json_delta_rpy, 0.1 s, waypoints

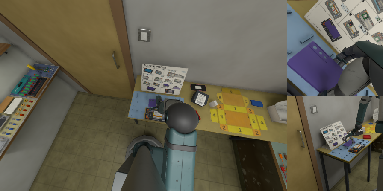R 2 550 58, 2 0 -100, -10 99 0, 71, tips 15 2 125, 21 88 125, 4 88 126. Base. Head 100 66. Camera -71 232 908, -7 40 -91, 98 18 0

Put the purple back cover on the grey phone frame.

{"arm": {"position": {"x": 0.5, "y": 0.0, "z": 0.0}, "rotation": {"roll": 0.0, "pitch": -0.4, "yaw": -0.5}, "grip": 0.59, "thumb": {"thumb_x": 1.1, "thumb_y": 20.2, "thumb_z": -0.1}, "index": {"index_x": -0.5, "index_y": -13.3, "index_z": -0.2}, "middle": {"middle_x": 0.1, "middle_y": -7.1, "middle_z": -0.5}}, "base": {"forward": -17.6, "left": 0.0, "turn_left": 0.1}, "head": {"pan": -0.1, "tilt": -0.1}}
